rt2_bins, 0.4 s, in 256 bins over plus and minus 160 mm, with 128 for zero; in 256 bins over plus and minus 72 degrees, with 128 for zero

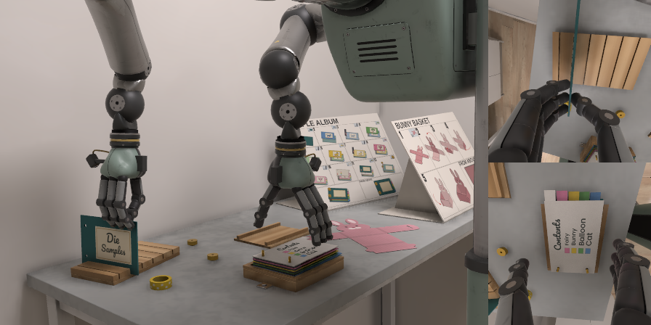R 314 -13 96, 6 -2 -100, -100 -4 -6, 126, tips 0 -76 145, 23 74 147, 0 74 147, -23 74 147. L 586 180 120, 0 10 -99, 16 -98 -10, 0, tips 0 10 146, 23 -8 147, 0 -7 148, -23 -8 147. Base. Camera -289 830 376, 64 -76 -14, -77 -64 -4

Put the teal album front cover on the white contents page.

0 142 143 150 136 119 146 0 128 128 128 128 128 128 128 128 128 128 128 128 128 127 160 128 128 128 255 128 116 121 128 131 125 128 134 125 128 133 125 128 128 128
